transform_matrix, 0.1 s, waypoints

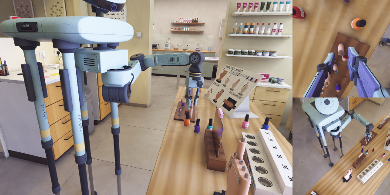R 510 323 110, 0 0 -100, -85 -53 0, 28. Base. Camera 655 -613 451, -40 86 -33, 90 43 2
matrix: 0.526 -0.850 0.003 0.510 -0.850 -0.526 -0.002 0.323 0.003 -0.001 -1.000 0.110; gripper: 0.028
base: 0.000 0.000 0.000

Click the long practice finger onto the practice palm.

matrix: 0.513 -0.858 0.002 0.511 -0.858 -0.513 -0.003 0.323 0.003 0.000 -1.000 0.107
base: 0.000 0.000 0.001
